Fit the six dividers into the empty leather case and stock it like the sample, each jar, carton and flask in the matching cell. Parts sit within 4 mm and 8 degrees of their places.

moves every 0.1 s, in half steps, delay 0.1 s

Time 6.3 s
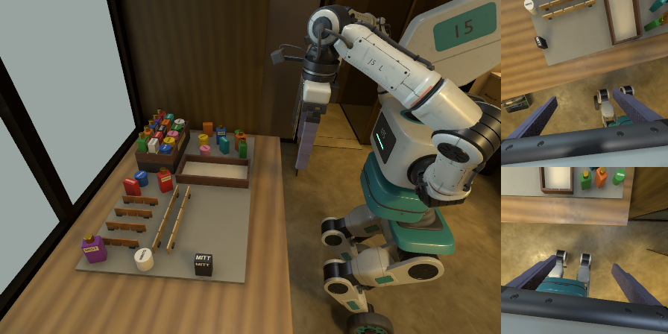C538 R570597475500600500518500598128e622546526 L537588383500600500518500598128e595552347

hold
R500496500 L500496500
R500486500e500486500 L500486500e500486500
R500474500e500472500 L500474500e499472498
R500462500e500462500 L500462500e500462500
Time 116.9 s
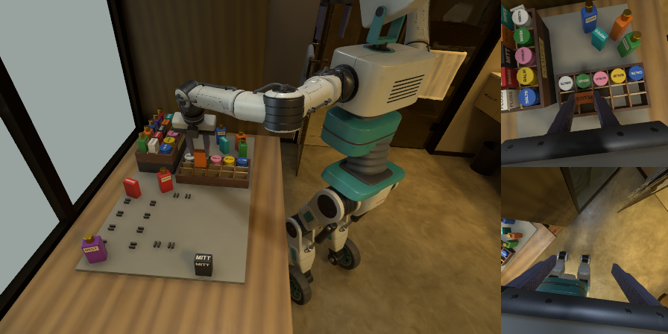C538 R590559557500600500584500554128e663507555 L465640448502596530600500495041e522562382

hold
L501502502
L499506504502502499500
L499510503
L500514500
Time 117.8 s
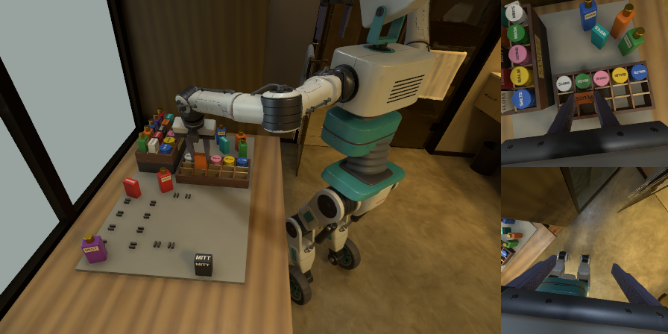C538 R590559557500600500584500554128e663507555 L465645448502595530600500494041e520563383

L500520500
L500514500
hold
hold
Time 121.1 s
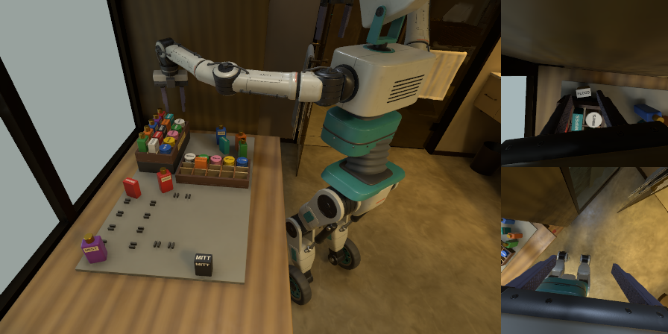C538 R590559557500600500584500554128e663508555 L428637520498599514598499518056e487578464

L497504499
hold
hold
L498518501
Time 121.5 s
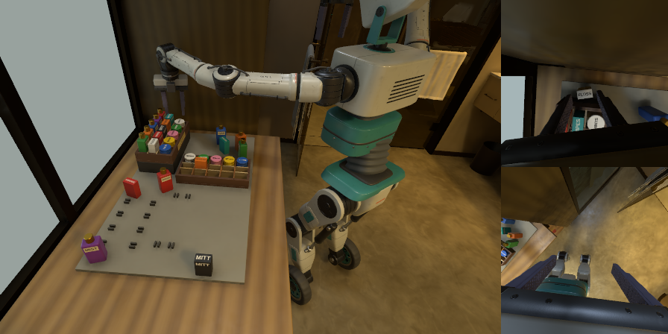C538 R590559557500600500584500554128e663508555 L427639520498599514598500518056e487578463

L499536503
L499548503
L499548503
L500540500
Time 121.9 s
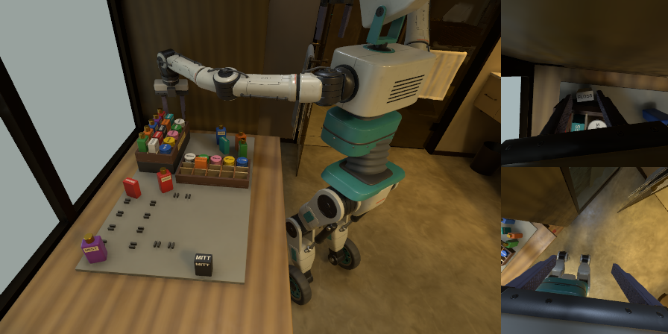C538 R590559557500600500584500554128e663508555 L427645520498599514598500518056e488581464

L500526500
L500514500
hold
L500500500
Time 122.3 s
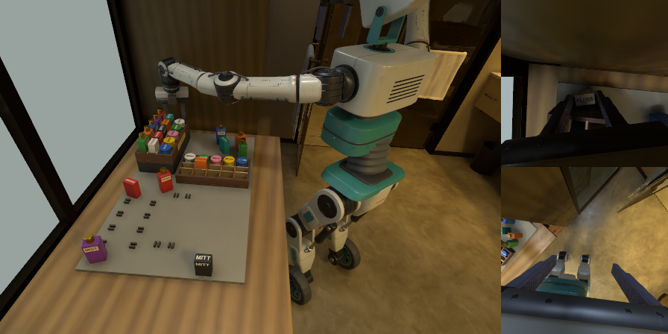C538 R590559557500600500584500554128e663508555 L427652520498599514598500518056e488584464

L500500500500500500483
hold
hold
hold
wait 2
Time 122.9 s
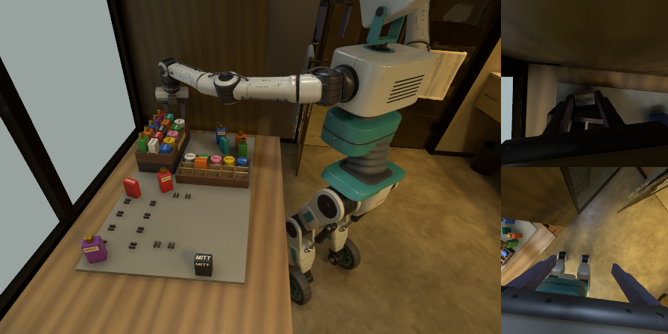C538 R590559557500600500584500554128e663508555 L427652520498599514598500518041e488584464

hold
hold
L500472500
L500444500
L500428500
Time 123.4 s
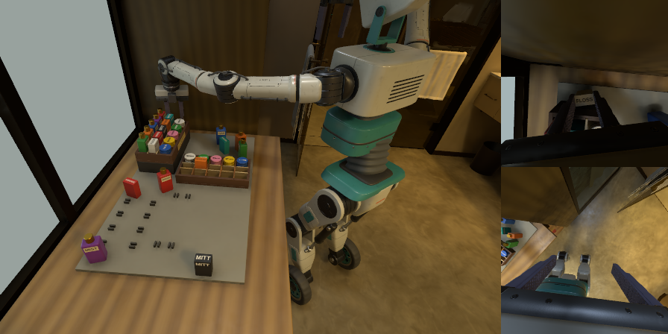C538 R590559557500600500584500554128e663508555 L427648520498599514598500518041e488583464

L506424500
L532424499e490472461
L559432494
L585446482
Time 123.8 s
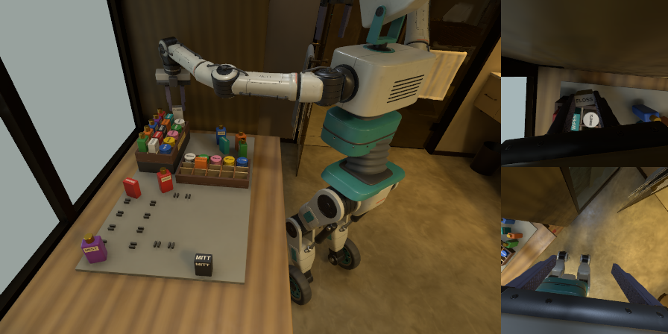C538 R590559557500600500584500554128e663507555 L432631520497599514598500518041e487577460

L599458473499498498500
L594474447499492498500
L584488419499486498500
L571496409501468497500
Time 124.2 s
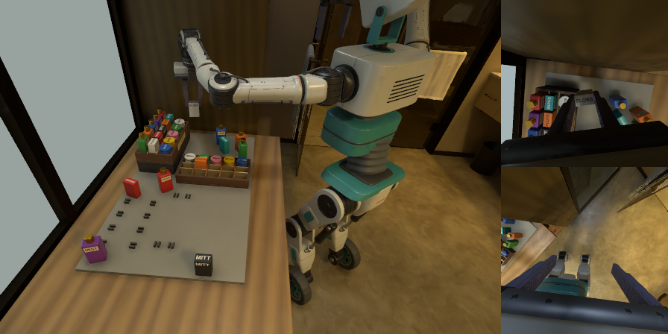C538 R590559557500600500584500554128e663507555 L451623511495599514598502522041e486576440

L563500414501448496500
L552502430501438496500
L542504445501434497500
L534504452499432498500
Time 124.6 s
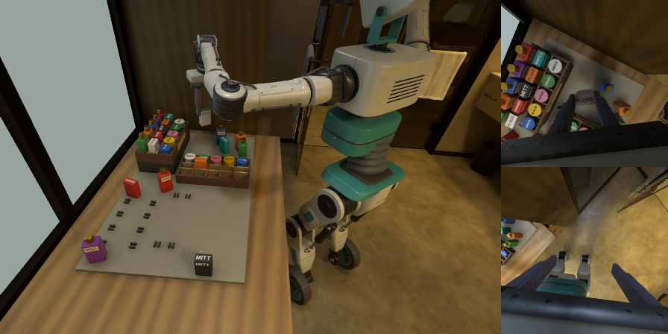C538 R590559557500600500584500554128e663507555 L464623494491599512582501558041e491574417

L531504455499430496500
L531504455501430497500
L531502457501432497500
L531502457499432498500
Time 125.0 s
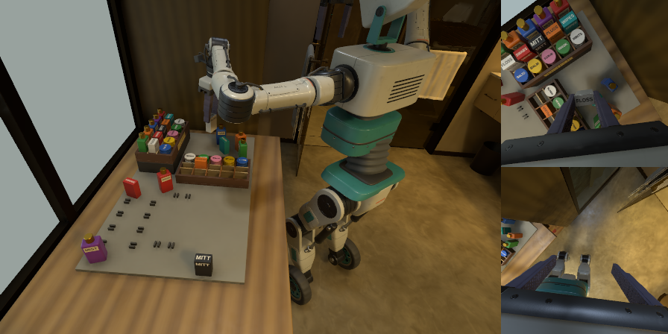C538 R590559557500600500584500554128e663507555 L471624483486599506541500591041e496571408

L531504457499432498500
L531504457499432498500
L532502454499432498500e516498473
L532502454500432500500
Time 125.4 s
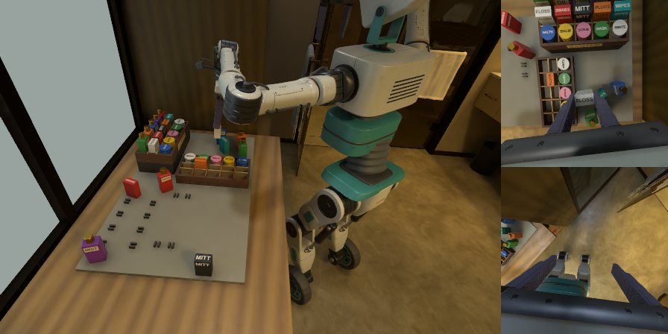C538 R590559557500600500584500554128e663507555 L479625472486599498484500599041e501568401

L533504456500432500500
L535506456499432498500
L535506456501432497500
L537508455500432500500
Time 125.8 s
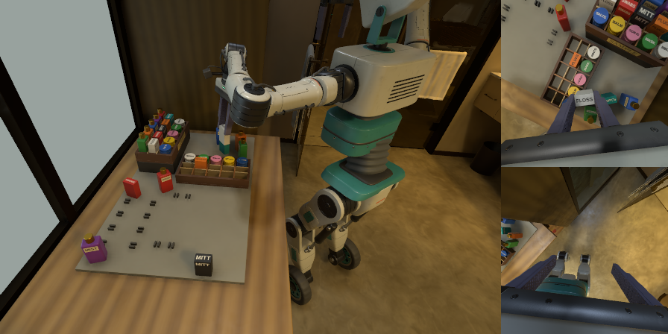C538 R590559557500600500584500554128e663507555 L485625464488599492442500582041e504567396

L541510454500432500500
L543514453500432500500e537488468
L544520452499432498500e540492464
L545530454499434498500
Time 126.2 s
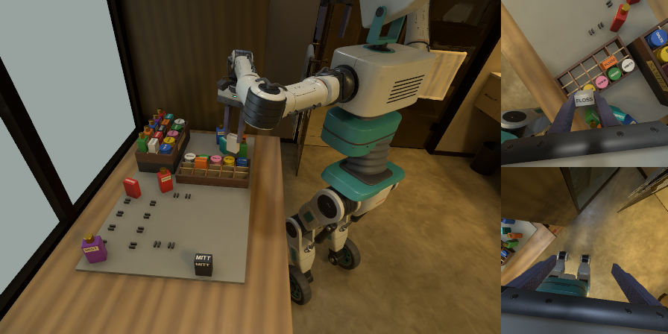C538 R590559557500600500584500554128e663508555 L496629452495599487407500536041e514564387

L542542457500440500500
L528550471500462500500
L512548487500484500500
L503532497
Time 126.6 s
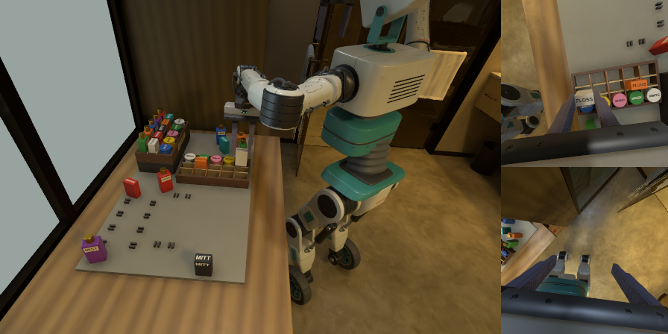C538 R590559557500600500584500554128e663507555 L502638446499599486400500507041e521561383

hold
hold
hold
L500500500
L500504500
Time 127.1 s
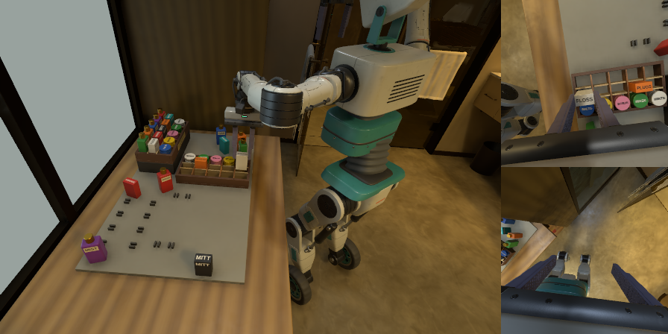C538 R590559557500600500584500554128e663507555 L502641446499599486400500506041e520560383

L499508498499500498500
L500514500
L500520500
L500524500
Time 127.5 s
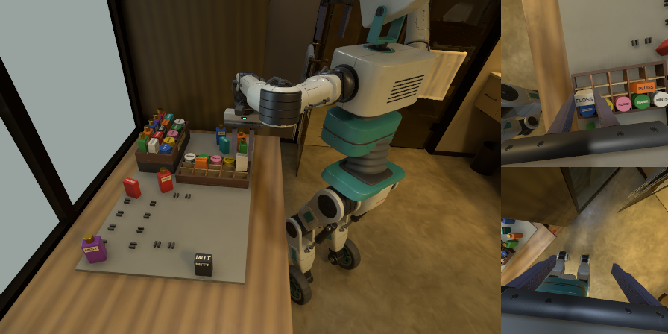C538 R590559557500600500584500554128e663507555 L502643446500599486400500506041e519560384

L500526500e494506502
L500526500
L498520501
L500514500
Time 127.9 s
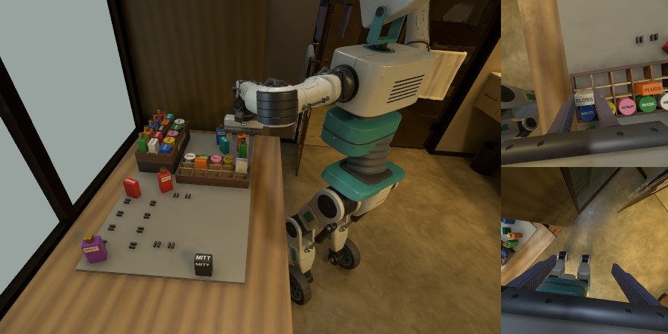C538 R590559557500600500584500554128e663508555 L502649445500599486400501506041e518561385

L500506500
hold
hold
L500500500500500500510
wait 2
